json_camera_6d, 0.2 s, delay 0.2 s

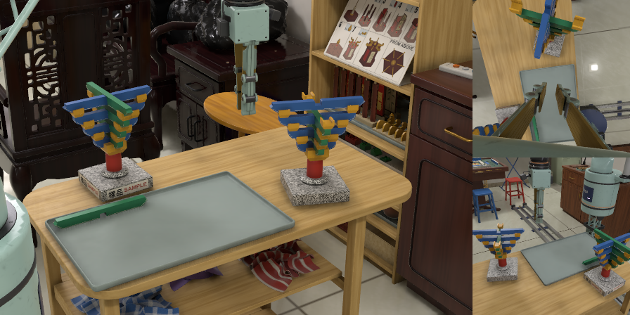R 23 -131 1755, 2 90 44, 27 42 -86, 28. Base. Camera 923, -1 -90 -43
{"arm": {"position": [0.023, -0.131, 1.755], "rotation": [0.962, -0.138, 0.236, 0.273, 0.421, -0.865], "gripper": 0.028}, "base": [0.000, 0.000, 0.000]}

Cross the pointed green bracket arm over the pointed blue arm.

{"arm": {"position": [-0.071, -0.088, 1.739], "rotation": [0.940, -0.148, 0.308, 0.341, 0.401, -0.850], "gripper": 0.028}, "base": [0.000, 0.000, 0.000]}
